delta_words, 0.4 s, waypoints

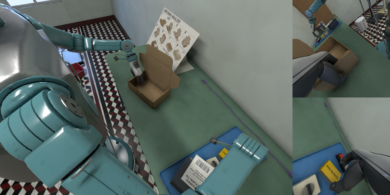R 347 602 154, 4 98 -21, 75 11 65, 66, tips 15 6 124, 21 87 126, 4 87 125. L -73 644 629, -3 100 4, -60 -5 80, 5, tips 16 -40 123, 21 -61 125, 4 -60 123. Base. Camera 1467, -2 79 61, 100 2 0

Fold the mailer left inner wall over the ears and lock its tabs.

R left 1 down 11 away 1 tipaway 0 open 1t500500500i500500500m500500500 L right 1 up 2 near 1 tipaway 1 ccw 4 open 3t500502500i500499500m500499500 B500500500
